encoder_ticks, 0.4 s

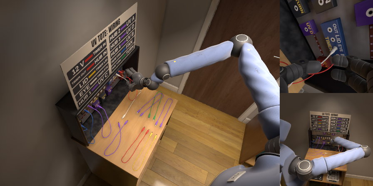R joints 95 45 -110 112 -39 -50 150, 932 -195 212, 83 2 -56, 55 -21 81, 19, tips 0 -21 158, 15 20 160, -15 20 160. Torso joints 781. Base. Camera 311 341 1132, 41 -45 -79, -68 -73 7
3134,2558,796,3319,1605,1474,3752,19,0,-21,158,15,20,160,-15,20,160,781,0,0,2048

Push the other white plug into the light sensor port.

3109,2592,959,3265,1365,1887,3642,19,0,-21,158,15,20,159,-15,20,160,781,0,0,2048
